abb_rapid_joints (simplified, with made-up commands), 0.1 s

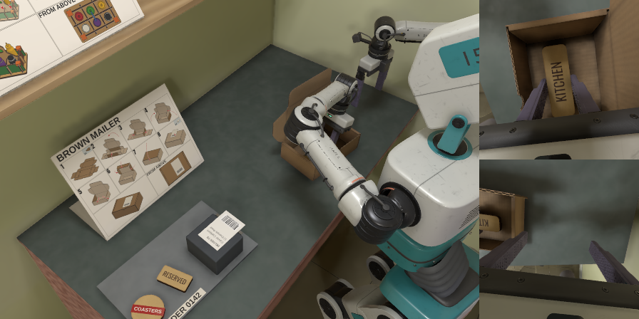R joints 117 42 -112 90 -70 88 -143, 500 -241 137, 0 1 -100, 11 -99 -1, 128. L joints 99 -3 -106 71 -79 93 -12, 459 0 29, -3 26 -96, 99 11 0, 47. Torso joints 271. Base. Camera -247 830 1130, 56 -39 -74, -58 -82 0
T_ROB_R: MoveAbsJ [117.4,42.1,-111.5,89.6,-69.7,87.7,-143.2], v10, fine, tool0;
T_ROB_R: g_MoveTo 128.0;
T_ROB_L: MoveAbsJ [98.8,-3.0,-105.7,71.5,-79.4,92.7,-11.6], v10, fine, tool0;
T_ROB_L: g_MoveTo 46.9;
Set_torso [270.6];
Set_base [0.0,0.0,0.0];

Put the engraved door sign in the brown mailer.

T_ROB_L: MoveAbsJ [98.1,-3.0,-106.2,71.6,-80.0,91.9,-11.4], v80, fine, tool0;
T_ROB_L: g_MoveTo 32.7;
Set_base [0.0,0.1,0.0];
